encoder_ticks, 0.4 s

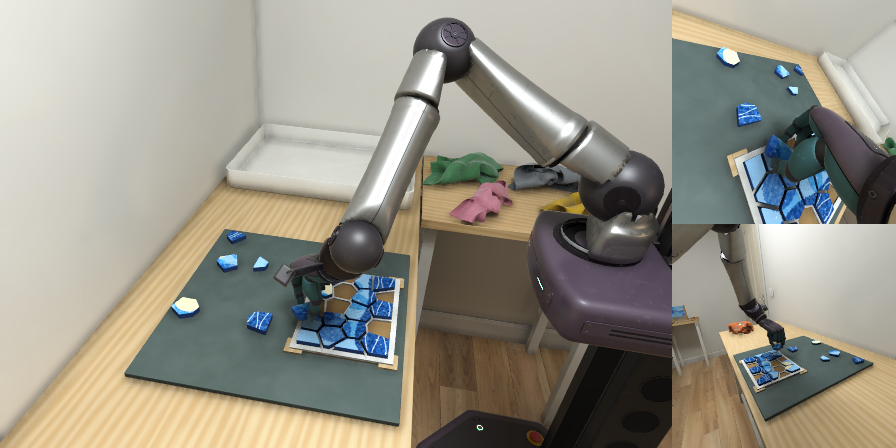R joints 14 62 51 104 81 -74 -43, 541 95 68, 2 -2 -100, 65 -76 3, 15, tips 15 24 124, 15 66 126, 6 43 67, -10 41 60, -21 40 55. Torso joints 723. Base. Camera 401 736 659, 12 -84 -53, -98 -18 5
2207,2755,2626,3228,2965,1207,1554,15,15,24,124,15,66,126,6,43,67,-10,41,60,-21,40,55,723,0,0,2048

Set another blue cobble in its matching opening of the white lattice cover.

2424,2686,2588,3390,2616,1578,1305,0,15,30,124,15,61,125,6,43,67,-10,41,60,-21,40,55,723,0,0,2048
